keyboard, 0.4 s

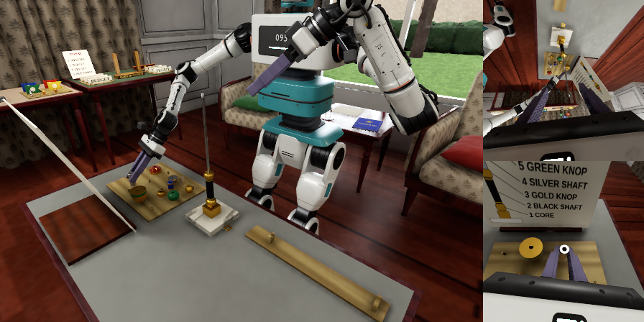R -427 546 881, -55 73 -41, -60 0 80, 21. L 43 153 671, -67 69 28, -38 0 -92, 80. Camera 604, -1 48 88, 100 1 0

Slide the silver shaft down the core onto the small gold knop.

R> d33 r80 s17 q5 x20
